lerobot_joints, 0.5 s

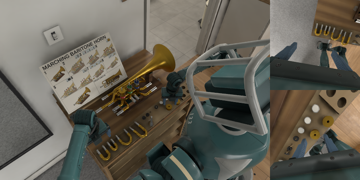R joints 72 44 -96 117 -110 80 -65, 365 -150 59, 0 0 -100, -64 -77 0, 54. L joints 130 77 -123 125 -80 90 -135, 349 328 247, 1 0 -100, 0 -100 0, 110. Torso joints 355. Base. Camera -20 396 1037, 48 -37 -80, -64 -77 -3
{"right_j1.pos": 72.3, "right_j2.pos": 44.0, "right_j3.pos": -96.2, "right_j4.pos": 117.3, "right_j5.pos": -110.2, "right_j6.pos": 79.8, "right_j7.pos": -64.6, "right_grip.pos": 49, "left_j1.pos": 130.3, "left_j2.pos": 77.3, "left_j3.pos": -123.1, "left_j4.pos": 124.7, "left_j5.pos": -79.7, "left_j6.pos": 90.2, "left_j7.pos": -135.0, "left_grip.pos": 100, "t1.pos": 354.8, "forward.pos": 0.0, "left.pos": 0.0, "turn_left.pos": 0.0}

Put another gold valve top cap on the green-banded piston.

{"right_j1.pos": 68.0, "right_j2.pos": 42.4, "right_j3.pos": -98.6, "right_j4.pos": 113.1, "right_j5.pos": -114.9, "right_j6.pos": 75.7, "right_j7.pos": -65.4, "right_grip.pos": 49, "left_j1.pos": 130.3, "left_j2.pos": 77.3, "left_j3.pos": -123.1, "left_j4.pos": 124.8, "left_j5.pos": -79.7, "left_j6.pos": 90.2, "left_j7.pos": -135.0, "left_grip.pos": 100, "t1.pos": 354.9, "forward.pos": -0.1, "left.pos": 0.1, "turn_left.pos": 0.0}
